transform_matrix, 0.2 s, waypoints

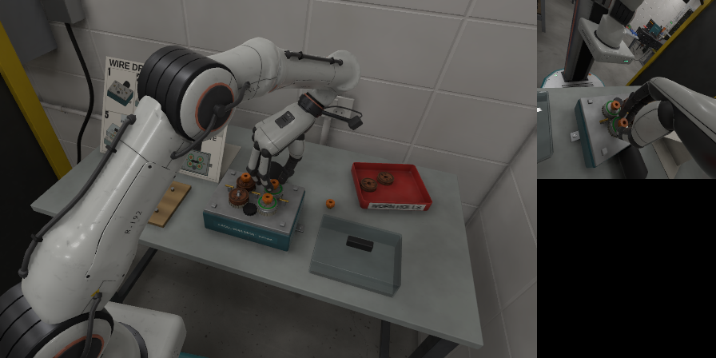R 531 -227 128, -4 5 -100, -59 81 6, 21, tips 20 43 177, 33 85 178, 8 86 178, -14 61 79, -31 59 72. Base. Camera -70 -294 699, 72 10 -68, 18 -98 4
matrix: -0.809 -0.587 -0.037 0.531 -0.588 0.807 0.051 -0.227 0.000 0.063 -0.998 0.128; gripper: 0.021; thumb: 0.020 0.043 0.177; index: 0.033 0.085 0.178; middle: 0.008 0.086 0.178; ring: -0.014 0.061 0.079; little: -0.031 0.059 0.072
base: 0.000 0.000 0.000

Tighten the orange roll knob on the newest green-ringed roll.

matrix: -0.544 -0.837 -0.054 0.532 -0.839 0.543 0.034 -0.226 0.001 0.064 -0.998 0.132; gripper: 0.024; thumb: 0.020 0.041 0.177; index: 0.033 0.087 0.178; middle: 0.009 0.088 0.178; ring: -0.014 0.062 0.079; little: -0.031 0.059 0.073
